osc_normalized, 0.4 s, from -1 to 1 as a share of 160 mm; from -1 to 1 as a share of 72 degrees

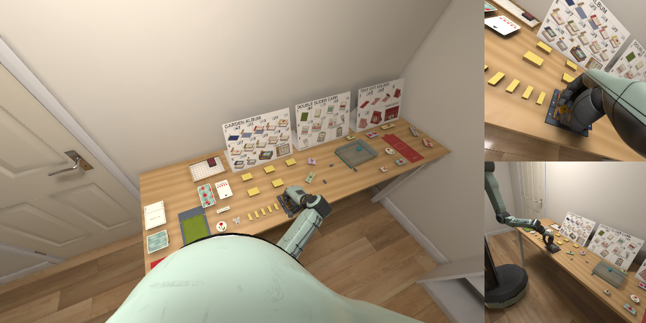R 464 -320 57, 1 1 -100, 100 3 1, 12, tips 12 39 147, 31 69 149, 8 72 149, -13 50 70. Base. Head -10 52. Camera 104 -12 928, 61 -11 -79, -17 -98 0

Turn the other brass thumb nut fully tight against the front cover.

[-0.004, -0.003, -0.001, 0.001, -0.004, -0.025, 0.99, 0.016, 0.011, -0.002, -0.004, -0.009, -0.005, 0.000, 0.000, 0.000, 0.000, 0.009, -0.013, 0.000, 0.000, 0.000, 0.000, 0.000]
